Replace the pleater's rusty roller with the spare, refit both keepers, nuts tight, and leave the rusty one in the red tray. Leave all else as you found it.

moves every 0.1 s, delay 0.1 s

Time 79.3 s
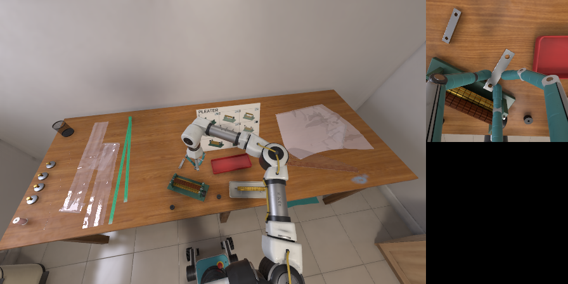C555 R479721357500600499595500468017t500483699i512508699m488508699e562645326

R499544503
R498532500
R499524499
R499516498
hold
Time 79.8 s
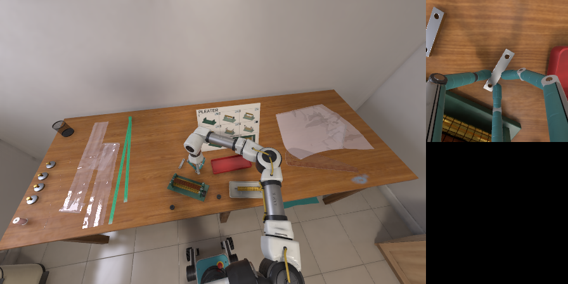C555 R479738359500600500595500468017t500483699i512507699m488507699e561652327

hold
hold
R500499499
hold
Rt500506498i498495498m502495498
Rt500502500i499498500m501498500
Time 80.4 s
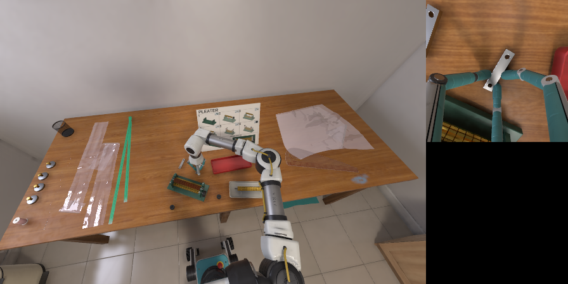C555 R479739359500600500595500468017t500483699i512507699m488507699e561653327

Rt500499500i501500500m499500500
Rt500499500i502501500m499501500
R499499499t500499500i502501500m498501500
Rt500498500i503501500m497501500
Rt500495499i506503500m494503500
Rt500490499i511506500m489506500
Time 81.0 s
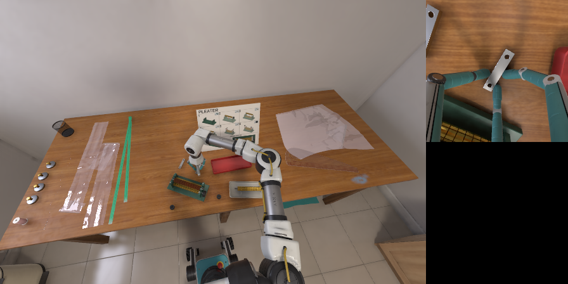C555 R479739359500600500595500468024t500479700i515509699m485509699e561653327

Rt500487500i513507500m487507500
Rt500492500
hold
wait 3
R499497499
R499491499
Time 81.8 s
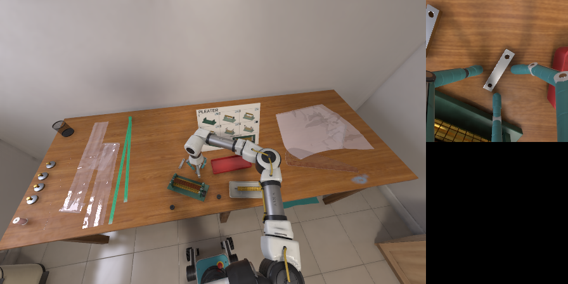C555 R479739359500600500595500468053t500467699i529516699m471516699e561653327

R499484499500499500500
R499476498500497500500
R499470497500494500500
R498460494500487500500
R495451490500477500500e498476498
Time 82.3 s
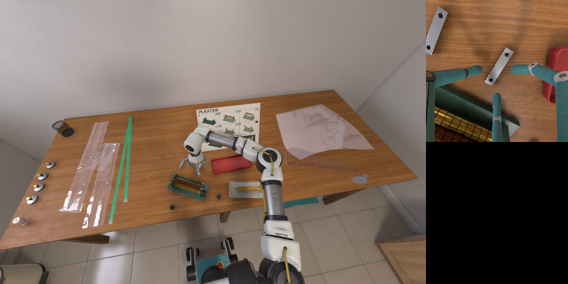C555 R478731359500600500596500472053t500467699i529516699m471516699e561648327

R490446480500464500500
R485448470500452499500
R480459460500443499500
R477472455500438500500
R477487453500435500500
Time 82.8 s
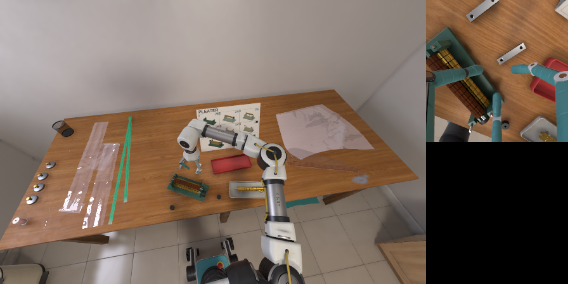C555 R474713350500600500597500522053t500467699i529516699m471516699e560640326

R478499455500435500500
R481509463500441500500e487507502
R486514473500450500500
R492512485500467500500
hold
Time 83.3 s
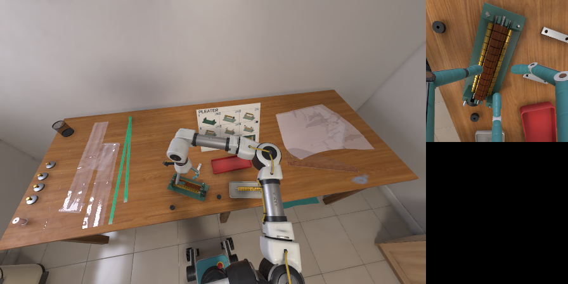C555 R466713333500600501540499592053t500467699i529516699m471516699e555641326

R499502497
hold
hold
hold
R499509499499500499500
R500518499
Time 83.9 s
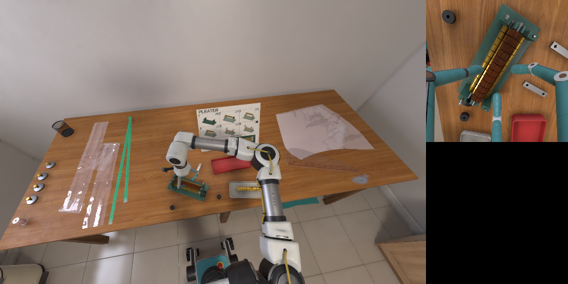C555 R466714332499600500532500595053t500467699i529516699m471516699e555642326

R500523499
R500522500
R499519499
R499517499
R499512499
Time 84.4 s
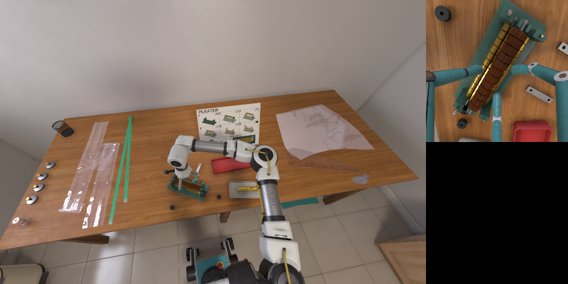C555 R466723332500600500532500595053t500467699i529516699m471516699e554647327

hold
hold
hold
hold
Rt500504502i493496501m507496501
hold
